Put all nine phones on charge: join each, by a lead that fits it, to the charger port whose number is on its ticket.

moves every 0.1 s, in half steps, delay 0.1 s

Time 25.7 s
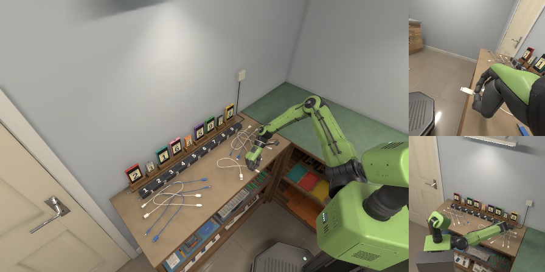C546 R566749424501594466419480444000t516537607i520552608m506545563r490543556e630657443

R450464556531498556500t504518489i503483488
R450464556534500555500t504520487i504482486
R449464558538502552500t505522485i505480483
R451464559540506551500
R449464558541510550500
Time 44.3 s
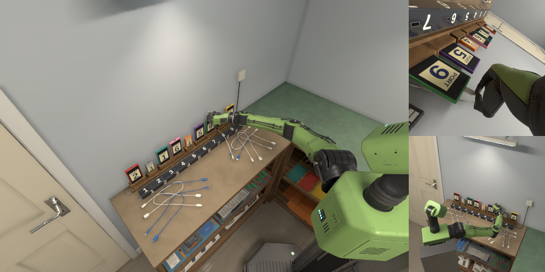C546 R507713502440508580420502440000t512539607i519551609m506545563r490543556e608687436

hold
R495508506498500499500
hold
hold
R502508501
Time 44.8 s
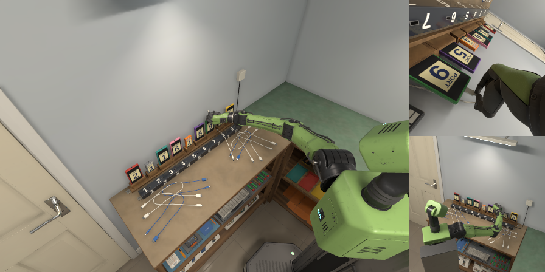C546 R506713503440509579420502439000t511539607i519551609m506545563r490543556e608686436

hold
hold
hold
hold
hold
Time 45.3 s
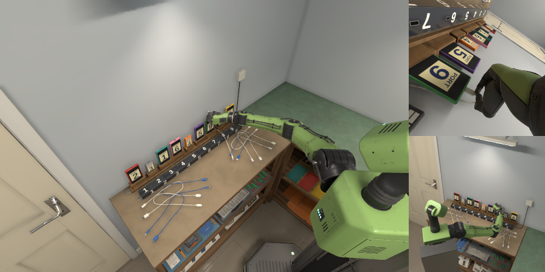C546 R506713503440509579420502439000t512539607i519551609m506545563r490543556e609686436

R502512501498502499500
R502514501
hold
hold
R499512504
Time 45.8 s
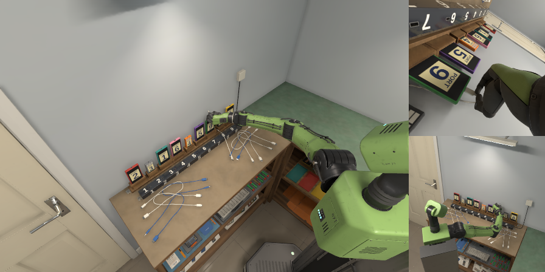C546 R506713503440509580420502440000t511539607i519551609m506545563r490543556e609686436

R499510504
R499508504t508516489i503487488m500500502r500499502
Rt506502496i500501496m500499507r500497506
Rt505493500i499512499r500499507
Rt505491500i498514500m500499509r500499506
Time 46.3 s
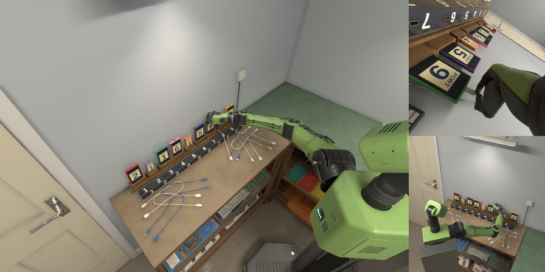C546 R506713503440510580420502440000t512538606i519552607m507544567r490541560e609686436

Rt504490501i498513501r500499505
Rt502495501i499506500m500499503
Rt502498500i500501500m500501501
R501498498t500501500i500498500
R506498495500496497500
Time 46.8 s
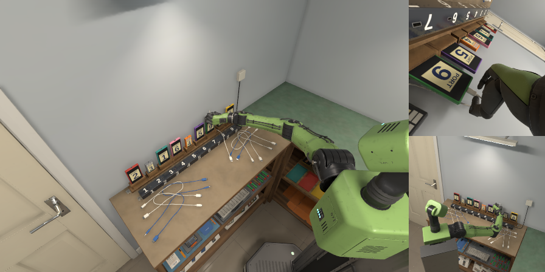C546 R506714503441510580420502440011t518529607i517566608m507543574r490540566e608686436

R514498488499488494500
R526494479497476490500
R539490472494462488500
R539486474492462491500
R524492485
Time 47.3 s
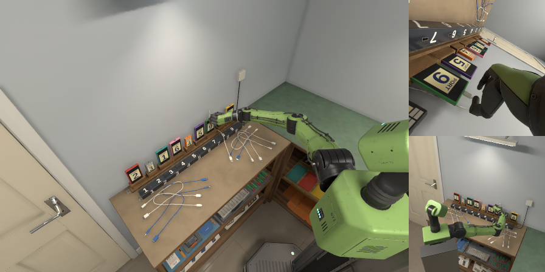C546 R513713498425517564436505424009t518530607i518564608m507544574r490540566e614677440

hold
hold
hold
hold
R506498492490496497500t500502500i500497500
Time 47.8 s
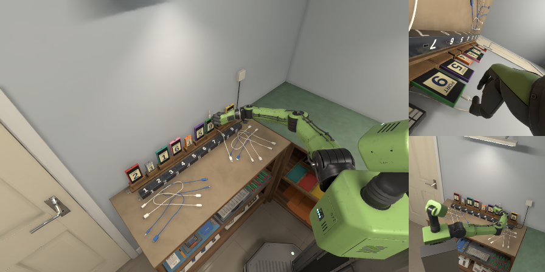C546 R513713497424518562438504422009t518530607i518564608m507544574r490540566e614676440

R511498486478494493500t500503499i501496499r500500499
R516498479464494485500t500502500i500498500r501500500
R518498473454494481500t500503498i501496498m500500499r500500499
R520498470450494477500t500500501i500500501m500500501r500500501
R521498468451496476500t500502499i500497499m500500499r500500499
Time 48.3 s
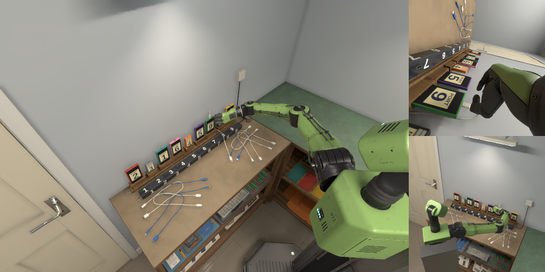C546 R517713492425546547441486420004t518533605i518560607m507544574r490540566e614667442

R520498470450498473500t500499501i500502501m500500501r500500501
R520500470450502470500
R520500470451506466500i500502501
R521500468452508464500
R520498470453510462500
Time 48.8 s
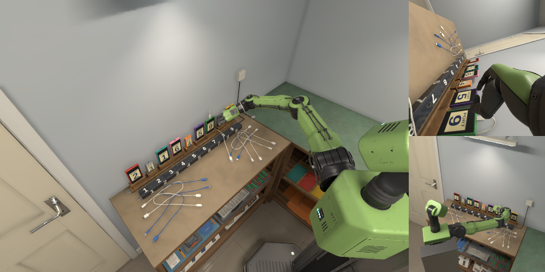C546 R523715483443579521433470432005t518533606i518562608m507544574r490540566e611655444

R520500470454512461500
R520500470456514459500
R520502470457516458500
R520502470458520456500
R518502469460522453500
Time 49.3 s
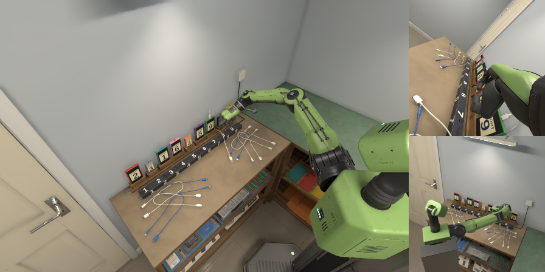C546 R529716475473596495417474451005t518533606i518562608m507544574r490540566e605647444

R517502470463524452500
R516502472466524455500
R514502478475520464500
R510502483482514474500
R506502489491508486500
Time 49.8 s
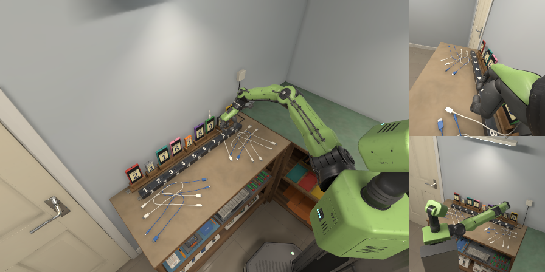C546 R534716468505595469404496473005t518533606i518562608m507544574r490540566e596642442

R502500497
hold
hold
R500500500
R500508500e500508500
R501522498e500522500
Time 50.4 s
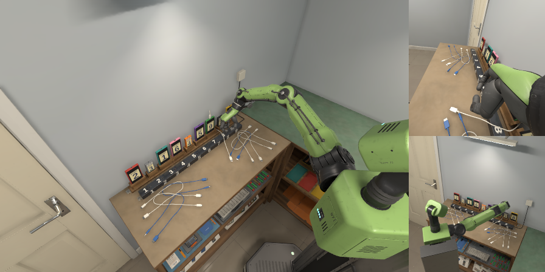C546 R535717467508594467403500475005t518533606i518562608m507544574r490540566e595642442

R501536498e500536500
R500548500e500544500
R497556500e502548501
R497554500e500548500
R500548500e500548500
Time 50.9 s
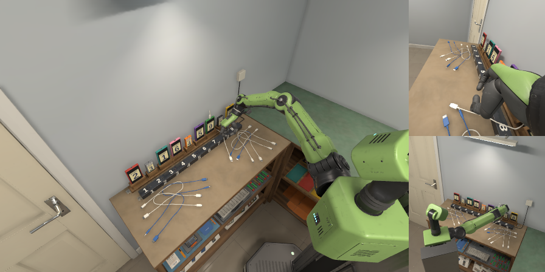C546 R535728467508594467403500476005t518533606i518562608m507544574r490540566e595650442

R500546500e500546500
R499550502e500548500
R499550502e500548500
R499548502e500546500
R500542500e500546500
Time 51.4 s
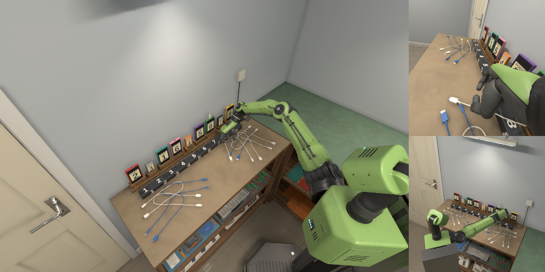C546 R535741467508594467403500476005t518533606i518562608m507544574r490540566e595663442

R498532499e498542499
R498518499e498526499
hold
hold
R501500498
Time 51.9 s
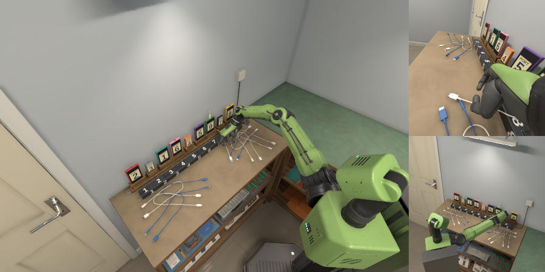C546 R535746467508594467403500475005t518533606i518562608m507544574r490540566e595671442

hold
hold
R501518496
R504544488504502501500
R504548488506504499500
R503526492
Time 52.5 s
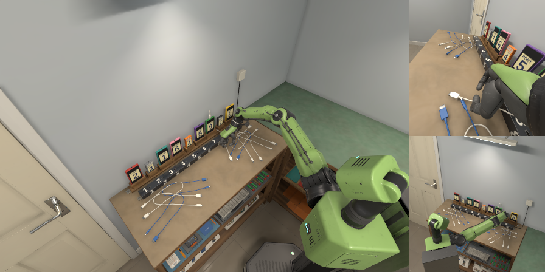C546 R535750466508594468403500476005t518533606i518562608m507544574r490540566e595673442

hold
hold
hold
R504510478496496499500
R510520457490492500500
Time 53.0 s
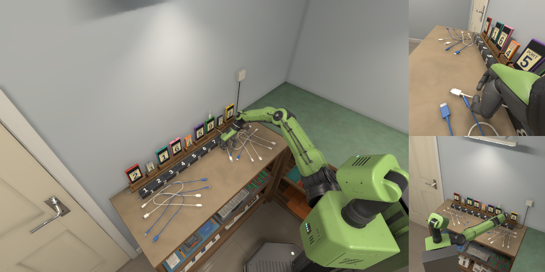C546 R536754465508595469403501477005t518533606i518562608m507544574r490540566e596673442

R514526445488488499500
R513522450488490499500
R510524467496494499500
R505524486504498501500
R500520497506500502500
